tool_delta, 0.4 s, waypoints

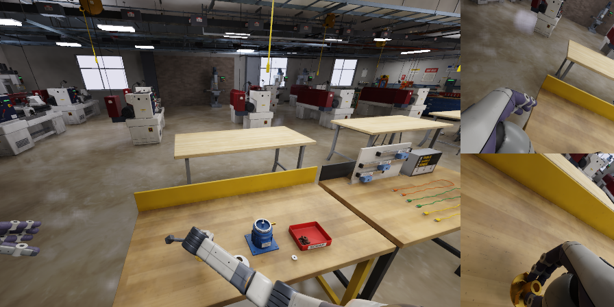R -128 706 543, -1 100 3, 7 -3 100, 13, tips 15 32 124, 24 58 125, 6 61 125, -10 40 60, -21 40 54. L -440 330 285, 61 58 53, 72 -14 -68, 96, tips 15 12 123, 21 -106 124, 4 -106 125, -13 -107 122, -28 -104 102. Base. Camera 1643, 0 40 92, 100 0 0

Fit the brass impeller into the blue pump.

R423534441459512460487t502520493i498492497m500490496r500501498l500501497 L501501500500500500500 B500500500
